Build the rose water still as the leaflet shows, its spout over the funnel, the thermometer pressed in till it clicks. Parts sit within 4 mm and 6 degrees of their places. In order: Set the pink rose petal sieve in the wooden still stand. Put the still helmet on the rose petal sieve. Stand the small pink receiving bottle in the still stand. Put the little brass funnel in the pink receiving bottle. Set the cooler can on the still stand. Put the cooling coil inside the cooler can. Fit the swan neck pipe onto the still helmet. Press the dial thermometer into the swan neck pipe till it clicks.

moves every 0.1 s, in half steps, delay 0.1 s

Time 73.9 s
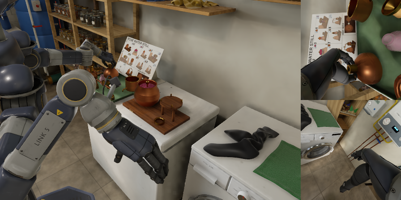C532 R496600335504600503596497471096t515488623i521606624m504606625r487607622l472604602e424604307 L425655619509584553401500517026t515475625i524434626m507434626r490460566l479461560e408603526

Lt500495499i500505499m500503499
Lt501483495i499511497m499508496r500499498l500500498
Lt502477492i499514496m499511494r500500497
Li498512496r500500497l501500497
Lt502475492i498514496m500512495r500500497
Lt502473491i498516495m500514495r500500497l501499498
Lt502470489i498517495m499515494r500500497l500500498
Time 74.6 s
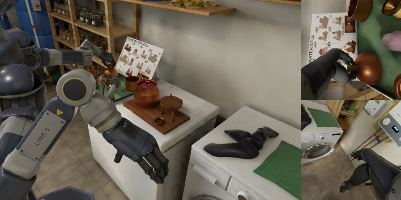C532 R496600335504600503596497471096t515488623i521606624m504606625r487607622l472604602e424604307 L425655619509584553401500516023t516473624i524436626m506436625r490460562l479460556e408603526

Lt502469488i497517494m499515493r500500497l500500498
L496498498l500500498
L498486499r500499497l500499498
L502468496
L512448482l500499498
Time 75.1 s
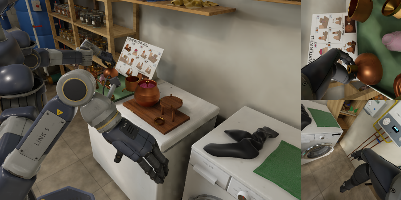C532 R496600335504600502596497471096t515488623i521606624m504606625r487607622l472604602e424604307 L425654619509584553401500516022t516473624i524436626m506437625r491459558l479460553e409602525

L525436463
L540434444r499499499e552472451
L549438431e556472439
L553446424e553480433
L556450423497500501500r500498499l500499499e546484427
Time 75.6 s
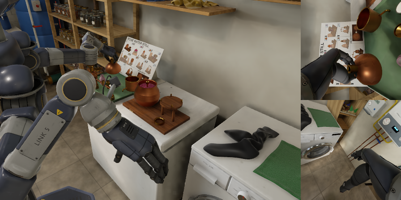C532 R496600335504600502596497471096t515488623i521606624m504606625r487607622l472604602e424604307 L435638606509584554401500517022t516473624i524436626m506437625r490458556l478459552e422596511

L556454423e540488426
L556456423e536482426
L555460421e531484421
L557458420498500499500e525488420
L557460421497500501500e519490424
